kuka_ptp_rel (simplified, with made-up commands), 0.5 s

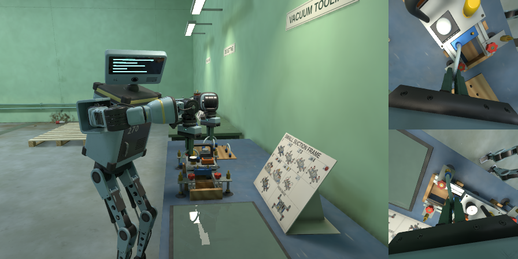R joints 115 36 -87 85 94 -97 -21, 550 -209 197, 0 0 -100, -94 33 0, 7. L joints 112 22 -84 84 -88 97 -47, 534 92 191, 0 -1 -100, -95 33 -1, 7. Torso joints 462. Base. Camera 1034 -1193 529, -41 89 -20, 91 42 -1

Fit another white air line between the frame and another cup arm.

R: PTP_REL {A1 -0.58, A2 0.77, A3 -0.09, A4 0.20, A5 -0.42, A6 0.43, A7 -0.45}
R: GRIP(0.0)
L: PTP_REL {A1 -0.01, A2 -0.18, A3 -0.21, A4 0.28, A5 -0.35, A6 -0.08, A7 0.27}
L: GRIP(0.0)
